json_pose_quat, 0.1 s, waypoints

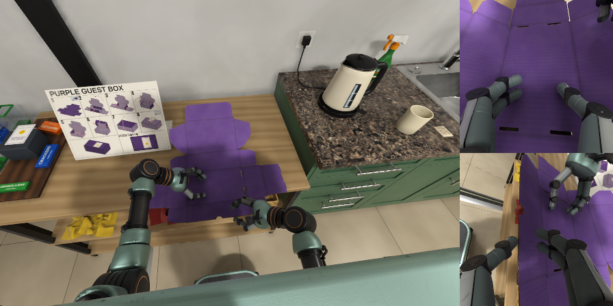R 366 -61 851, 45 66 -60, 81 -1 59, 28, tips 0 -37 146, 12 7 147, -12 8 147. L 490 58 828, 10 -68 -73, -99 0 -14, 54, tips 0 41 147, 12 -30 147, -12 -30 146. Base. Head -7 54. Camera 124 -9 1532, 58 -7 -81, -12 -99 0
{"right": {"position": [0.366, -0.061, 0.851], "rotation": [0.033, -0.553, -0.703, -0.445], "gripper": 0.028, "thumb": [0.000, -0.037, 0.146], "index": [0.012, 0.007, 0.147], "middle": [-0.012, 0.008, 0.147]}, "left": {"position": [0.490, 0.058, 0.828], "rotation": [0.211, 0.640, -0.674, 0.303], "gripper": 0.054, "thumb": [0.000, 0.041, 0.147], "index": [0.012, -0.030, 0.147], "middle": [-0.012, -0.030, 0.146]}, "base": [0.000, 0.000, 0.000], "head": [-0.121, 0.942]}

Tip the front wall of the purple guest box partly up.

{"right": {"position": [0.358, -0.060, 0.851], "rotation": [0.036, -0.550, -0.706, -0.445], "gripper": 0.014, "thumb": [0.000, -0.027, 0.144], "index": [0.012, 0.001, 0.144], "middle": [-0.012, 0.001, 0.144]}, "left": {"position": [0.492, 0.058, 0.822], "rotation": [0.210, 0.641, -0.672, 0.305], "gripper": 0.045, "thumb": [0.000, 0.031, 0.146], "middle": [-0.012, -0.031, 0.147]}, "head": [-0.126, 0.942]}
